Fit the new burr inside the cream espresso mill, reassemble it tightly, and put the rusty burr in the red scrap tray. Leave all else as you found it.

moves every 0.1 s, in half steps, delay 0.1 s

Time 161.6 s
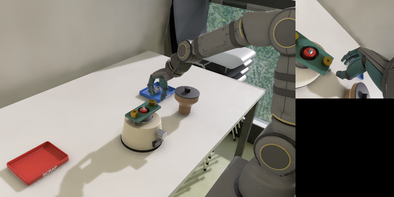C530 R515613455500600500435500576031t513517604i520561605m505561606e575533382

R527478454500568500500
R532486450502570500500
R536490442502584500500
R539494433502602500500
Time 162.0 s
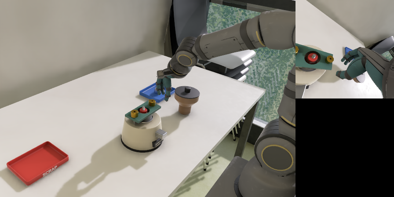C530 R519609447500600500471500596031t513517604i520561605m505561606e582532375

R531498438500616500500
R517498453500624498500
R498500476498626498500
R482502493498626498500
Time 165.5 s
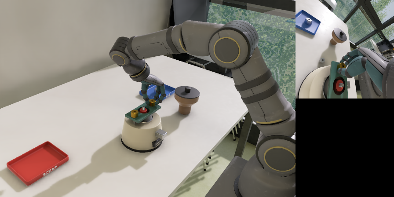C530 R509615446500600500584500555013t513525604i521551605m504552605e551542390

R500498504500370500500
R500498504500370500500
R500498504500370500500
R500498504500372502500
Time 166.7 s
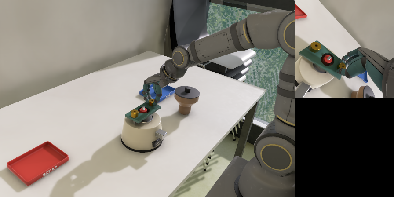C530 R509615445501600500422501563013t513525604i521551605m504552605e577532379

R496498504500412502500
R496498504498400502500
R496498504498386504500t501528488m501487494
R496498504498376502500
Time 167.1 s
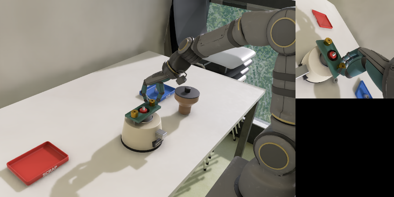C530 R509615445501600500401501510013t514525604i521551605m504552605e572534386

R496498504500370502500
R496498502500368502500
R496498502498368500500
R496498500498368500500
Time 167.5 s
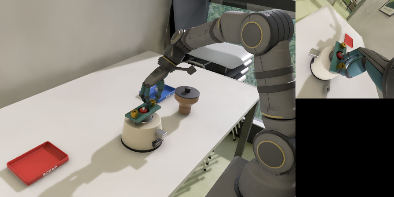C530 R509615446500600501417500444014t514525604i521551605m505552605e565539397

R496498500498368500500
R496498500498368500500
R498498500498368498500
R498498500500378498500
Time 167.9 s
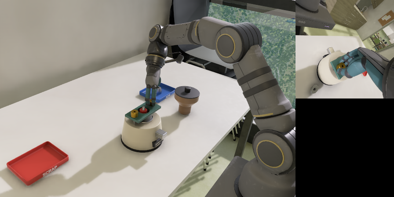C530 R509614445499600500493500400014t514525604i521552605m505552605e553552411

R498498500500404498500
R498498500500436500500t500519493i497491497m500491496
R498498500498474500500t500504499i499498499m500498499
R498500500500512498500t500499500i500501500m500501500
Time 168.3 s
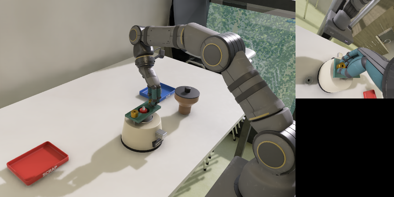C530 R509614445499600500537500407014t514525604i521552605m505553606e549557412

R498500500500560498500t500498500m500501500
R500498500500598498500t499498500i500501500m500502500
R500498500500622500500t500498500i500501500m500502500
R502498502500630500500t500494500i499506500m500507500
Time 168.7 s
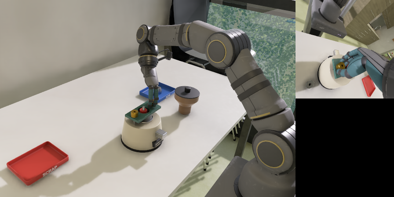C530 R509615445500600500490500401020t513522604i522555606m505555606e554552411

R502498502500632500500t500494500
R502498502498630500500t499495500i499505500
R502498502500630502500t499499500
R500498502500630502500
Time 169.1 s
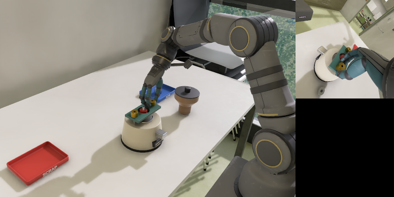C530 R509614446500600500428500431031t513517604i521560606m505561606e562543404

R502500500500630500500i499500500
R502500500500628500500t500501500
R502500500500624500500
R502500500500618498500
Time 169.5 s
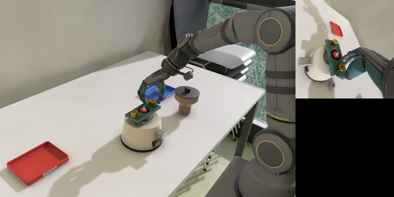C530 R509614446500600500401500513030t513518604i520561606m505561606e573534386

R500500502500602500500
R498498502502584500500
R498498502502570502500
R496498502502566502500
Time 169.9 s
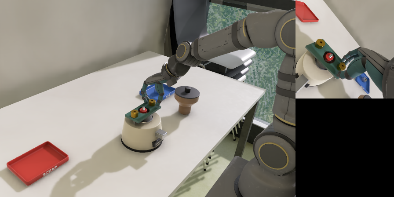C530 R509615445501600500420501560030t513518604i520561606m505561606e577532380

R498500502500566500500
R498500502500570500500
R500500504500572500500
R500498504502580500500
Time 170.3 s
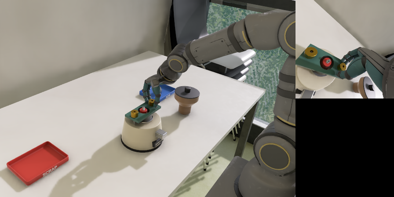C530 R509615445500600499450501587030t513518604i520561606m505561606e577532378

R500498504502598500500
R500498504502616500500
R500498504502628500500
R500498502502632500500
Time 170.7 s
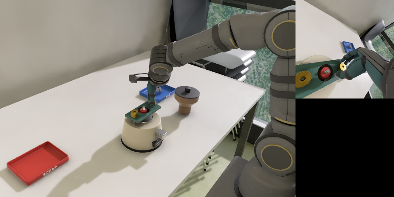C530 R509614446500600499509501600030t513518604i520561606m505561606e571533381

R500500500502632500500
R500500500500630498500
R502500500500630498500
R502500500500630498500
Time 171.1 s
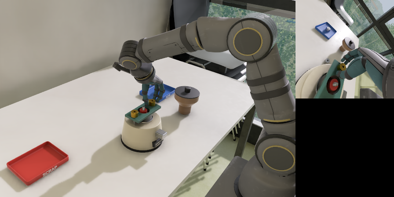C530 R509614446500600500584500554030t513518604i520561606m505561606e552542391

R502500500500630500500
R500500502500618500500t500504500i500494500m500495500
R500500502500586500500t500505500m500494500
R500500502500552498500i500494500
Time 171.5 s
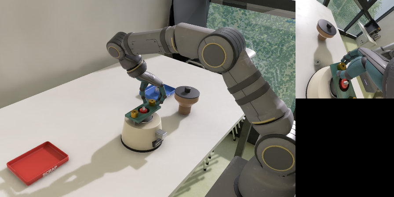C530 R509614446500600500600500490026t513519604i520558606m505559606e544550398

Rt500504500i500493500m500494500
Rt500504500i500499499m500499499
R500498500t500504500
Rt500504500
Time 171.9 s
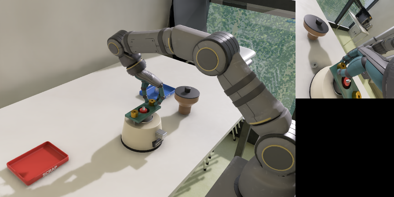C530 R509614446501600500597499475018t513524605i520555606m505556606e542554401

Rt500507498i499492499m500493498
R502498500500484502500t501516494i498487497m500488496
R502500500500442502500t502522491i498484496m500485495
R500498500500402502500t502521491i498487495m500488495
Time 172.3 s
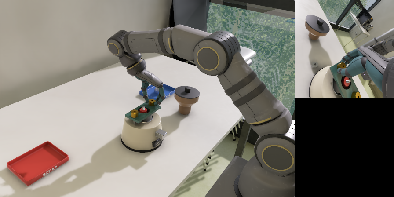C530 R509615446500600500599500486015t513526604i520552605m505554605e543552399

R498498500500376500500t501520492i498489496m499490496
R498498502500370498500t501519493m499490496
R500498502500368498500i498490497
R500498500500368500500t501518493
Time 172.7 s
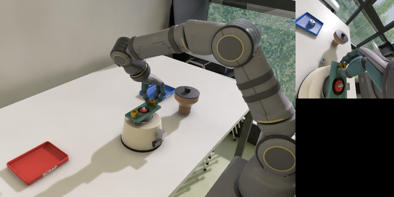C530 R509615446500600500586500551014t513526604i520552605m505554605e549544392

R500498500500368500500m500491496
R500498502500370500500t502518494i499491497
R500498502500370500500
R500498502498376500500
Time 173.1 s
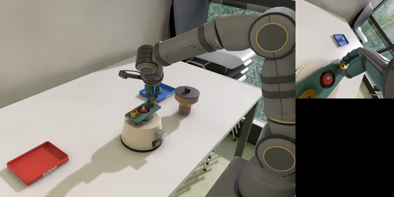C530 R509614446500600500513500599014t513525604i520551605m505553605e568534382

R500498502498392502500
R500500502498406502500
R500500502500416502500t501519493i498492497m500493497
R500498502500424500500
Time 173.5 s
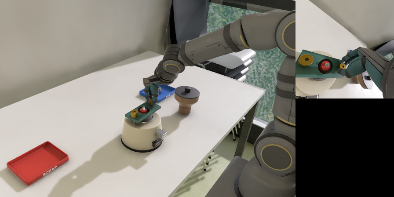C530 R509614445500600499458501591014t513525604i520551605m505553605e575532379

R500498502502430500500
R500498504502434500500
R500500504500432500500
R500500504500422500500
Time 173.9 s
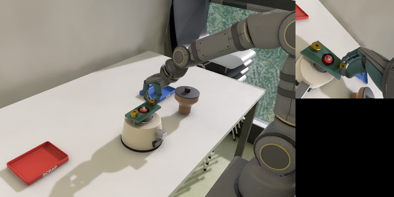C530 R509614445500600500424500565015t514525604i520552605m505553605e577532378

R498498504500410502500
R498498504500398502500
R498498504500386502500t499518494
R498498504500374502500
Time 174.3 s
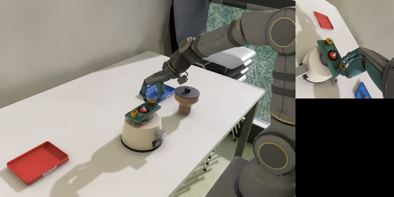C530 R509614445500600500400500507015t515525604i520552605m505553605e572534386

R498498504498368500500
R498498504498366500500
R498498504498368500500
R498498502498368500500
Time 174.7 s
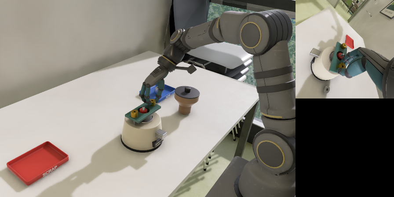C530 R509614445500600500426500433015t515525604i520552605m505553605e563541401

R498498502498368500500t497519493m500494498
R498498502500368498500
R498498502500368498500
R496498502500380498500
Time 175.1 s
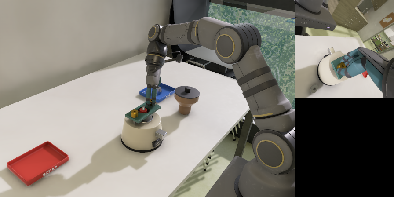C530 R509614446499600500496500400015t514526604i520553605m505554605e553552411

R496498502498408498500
R496498500500444498500t498509497i499494498m500495498
R498498500500480498500t500501500i500499500m500499500
R498498500500520498500t500499500i500501500m500501500
